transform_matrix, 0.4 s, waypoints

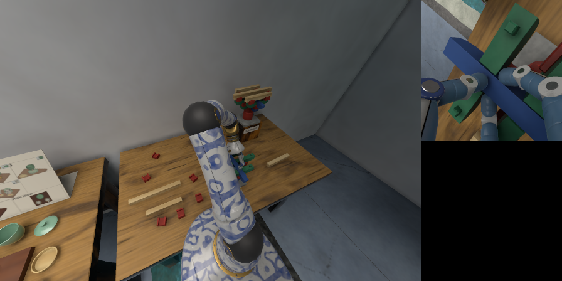R 337 -183 192, -51 -1 -86, 86 1 -51, 18, tips 0 -14 144, 17 7 146, -18 7 146. Base. Head -24 45. Camera 14 118 802, 65 -29 -70, -41 -91 0
matrix: -0.018 0.860 -0.511 0.337 1.000 0.013 -0.014 -0.183 -0.005 -0.511 -0.860 0.192; gripper: 0.018; thumb: 0.000 -0.014 0.144; index: 0.017 0.007 0.146; middle: -0.018 0.007 0.146
base: 0.000 0.000 0.000
head: -0.422 0.782

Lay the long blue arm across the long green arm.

matrix: -0.019 0.861 -0.509 0.337 1.000 0.013 -0.014 -0.183 -0.006 -0.509 -0.861 0.192; gripper: 0.024; thumb: 0.000 -0.017 0.144; index: 0.020 0.008 0.146; middle: -0.020 0.008 0.145
